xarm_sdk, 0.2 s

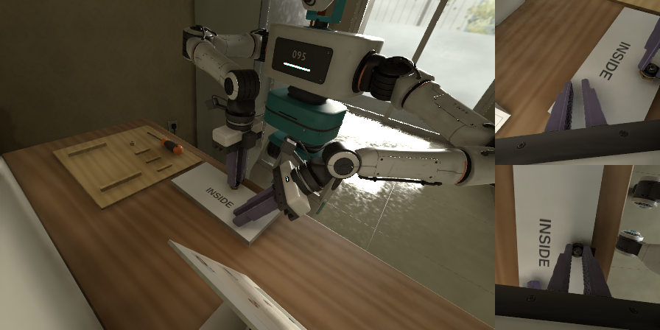R 430 70 49, -3 0 -100, -100 -9 3, 17. L 502 171 34, 51 -48 -71, -69 -73 0, 16. Base. Camera 773 419 438, -61 -55 -57, -72 68 11
right.set_servo_cartesian([430.3, 70.1, 48.7, 178.5, 0.2, -85.1])
right.set_gripper_position(115)
left.set_servo_cartesian([501.9, 171.5, 33.8, 179.9, -44.5, -43.5])
left.set_gripper_position(107)
base.move(0.0, 0.0, 0.0)

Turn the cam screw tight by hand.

right.set_servo_cartesian([431.3, 69.9, 49.7, 178.5, 0.1, -85.0])
left.set_servo_cartesian([500.1, 172.9, 26.1, 179.8, -43.5, -43.3])
